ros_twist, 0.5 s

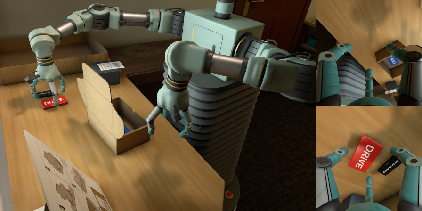R 637 -319 871, 0 0 -100, -7 -100 0, 108, tips 0 -62 147, 54 31 146, -54 31 146. L 462 213 989, 0 -14 -99, 100 -9 1, 89, tips 0 53 147, 45 -26 147, -45 -26 146. Base. Camera 898 682 1482, -54 -64 -55, -79 61 6

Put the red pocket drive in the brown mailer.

right_twist: {linear: {x: 0.000, y: 0.001, z: -0.012}, angular: {x: 0.00, y: 0.00, z: 0.00}}
right_gripper: {position: 0.107}
right_thumb: {thumb_x: 0.000, thumb_y: 0.005, thumb_z: 0.000}
right_index: {index_x: -0.004, index_y: -0.002, index_z: 0.000}
right_middle: {middle_x: 0.004, middle_y: -0.001, middle_z: 0.000}
left_twist: {linear: {x: 0.000, y: 0.000, z: 0.000}, angular: {x: 0.00, y: 0.00, z: 0.00}}
left_gripper: {position: 0.089}
left_thumb: {thumb_x: 0.000, thumb_y: 0.000, thumb_z: 0.000}
left_index: {index_x: 0.000, index_y: 0.000, index_z: 0.000}
left_middle: {middle_x: 0.000, middle_y: 0.000, middle_z: 0.000}
cmd_vel: {linear: {x: 0.000, y: 0.000}, angular: {z: 0.000}}
